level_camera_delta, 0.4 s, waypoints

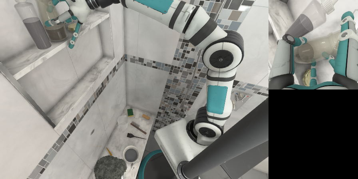R -295 188 519, -92 37 -12, -13 0 99, 66, tips 0 -42 146, 104 -34 137, 21 31 145, -25 36 146, -102 -34 138. Camera 1400, 2 74 68, 100 -3 0

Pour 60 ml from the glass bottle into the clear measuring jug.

R502499499500500500485t500527489i490503506m490484494r514477491l508503505
